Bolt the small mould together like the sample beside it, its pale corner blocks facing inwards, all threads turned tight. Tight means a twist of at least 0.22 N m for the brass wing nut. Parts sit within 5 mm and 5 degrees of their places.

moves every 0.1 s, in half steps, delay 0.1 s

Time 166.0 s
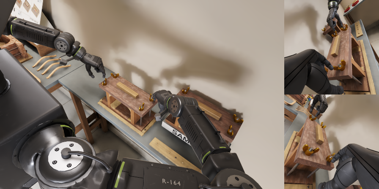C547 R520649378491597523464475590036t513505605i511571606m505536562r492534555l482533550e543596276 L454646418516599497402517512025t512488605i512438605m506464562r492467556l482467550e353585426

R493478512491478497500t500510500i501491500e506488534 L525484484494402535500t500497500i500504500e596498545
R491482523488462493500t500511500i500488500e506492558 L525486487494384528500t500497500e617494548
R489488531487452491500t500511500i500495500 L520490490497374514500t501495499i501505499l500500499e623488540
R486490530486446490500t500506500i500496500 L512494490502376503500t501500500i500501500l500501500e635454529
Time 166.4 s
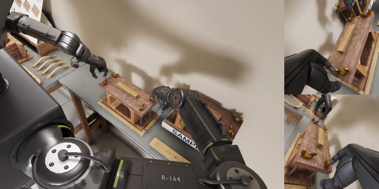C547 R519646379491598518457479588026t513512605i513564606m505536562r492534555l482533550e544594281 L456644416499600498405499470014t512480605i512442605m506464562r492467556l482467550e366585432

R483490530489448490500t500507498i501489497m500500499r500500499 L509496487503382498500t500498500i500502500l500501500e655392512
R484490527489450490500t500501500i500496500m499500500r500499500 L505498490504386500500t500493498i501507498m500500499r500499498l500500499e683338482
R486494526491454489500t500504499i500496499m499500500r500499500 L502498496507380500500t499500500i500499500m500500501r499500500l500499500e694324446
R488492522492456488500t501513497i502489497m500500498r500500498l500500498 L502496499508374502500e684354424
